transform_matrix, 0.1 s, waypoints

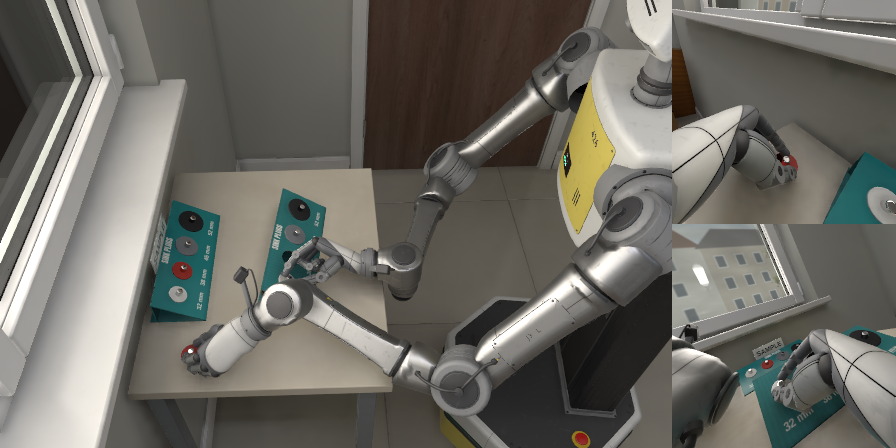R 671 162 850, 78 52 -35, 62 -69 37, 3, tips 16 37 134, 18 64 135, 7 49 68, -12 47 60. L 840 335 826, 66 -27 -70, -38 -93 0, 7, tips 15 -32 135, 17 -65 136, 7 -47 80, -11 -43 71. Base. Camera 500 881 1838, 7 -66 -75, -100 -10 -1
right matrix: 0.050 0.622 0.781 0.671 0.504 -0.691 0.518 0.162 0.862 0.368 -0.348 0.850; gripper: 0.003; thumb: 0.016 0.037 0.134; index: 0.018 0.064 0.135; middle: 0.007 0.049 0.068; ring: -0.012 0.047 0.060
left matrix: 0.645 -0.377 0.665 0.840 -0.263 -0.926 -0.270 0.335 0.718 -0.001 -0.696 0.826; gripper: 0.007; thumb: 0.015 -0.032 0.135; index: 0.017 -0.065 0.136; middle: 0.007 -0.047 0.080; ring: -0.011 -0.043 0.071
base: 0.000 0.000 0.000

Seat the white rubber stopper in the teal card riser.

right matrix: 0.050 0.622 0.781 0.670 0.503 -0.692 0.518 0.162 0.863 0.367 -0.348 0.852; gripper: 0.006; thumb: 0.016 0.034 0.134; index: 0.018 0.067 0.135; ring: -0.011 0.046 0.060
left matrix: 0.645 -0.378 0.664 0.840 -0.263 -0.926 -0.272 0.335 0.717 0.001 -0.697 0.825; gripper: 0.000; thumb: 0.016 -0.039 0.133; index: 0.018 -0.060 0.134; ring: -0.011 -0.044 0.070
